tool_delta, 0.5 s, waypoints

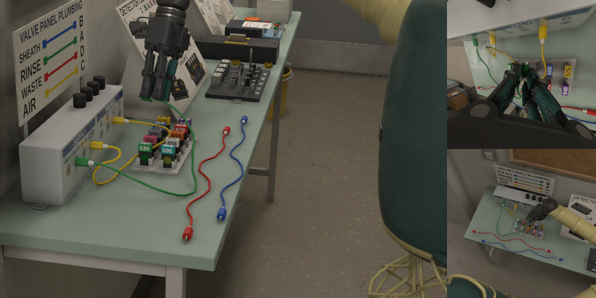R -121 487 1480, -15 90 -41, 47 43 77, 14. Camera 628, 2 38 92, 100 -4 0

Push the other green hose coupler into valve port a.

R528463582500490462486
